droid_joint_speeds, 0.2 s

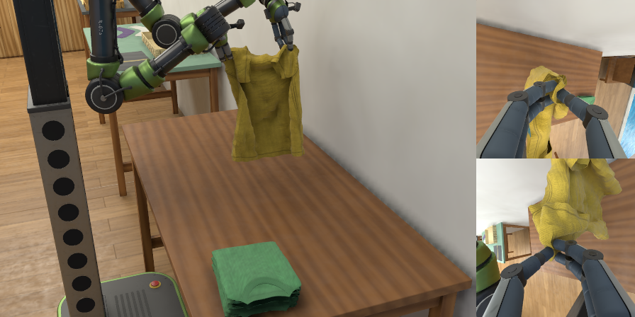R joints 14 -12 138 78 -94 107, 417 -106 452, 38 53 -76, 0 -82 -57, 0, tips 0 -10 145, 12 5 147, -12 4 147. L joints -19 30 91 54 -82 119, 629 -105 453, 17 -40 -90, 0 -91 41, 0, tips 0 8 146, 12 -6 148, -12 -6 147. Torso joints 844. Base. Camera -49 -1675 876, 27 86 -43, 95 -31 -3

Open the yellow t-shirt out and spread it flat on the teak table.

[0.00, 0.00, 0.00, 0.00, 0.00, 0.00, 1.00, 0.000, 0.000, 0.000, 0.000, 0.000, 0.000, 0.000, 0.000, 0.000, 0.00, 0.00, 0.00, 0.00, 0.00, 0.00, 1.00, 0.000, 0.000, 0.000, 0.000, 0.000, 0.000, 0.000, 0.000, 0.000, 0.000, 0.000, 0.000, 0.00]
